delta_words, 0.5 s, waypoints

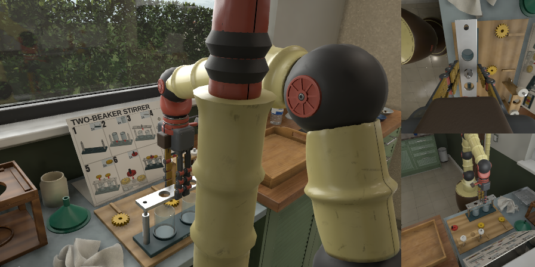R -52 435 690, 0 100 0, -68 0 73, 45. Base. Camera 601, 1 38 93, 100 -4 0

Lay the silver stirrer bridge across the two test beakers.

R left 1 down 8 tipaway 0 close 11 B500500500
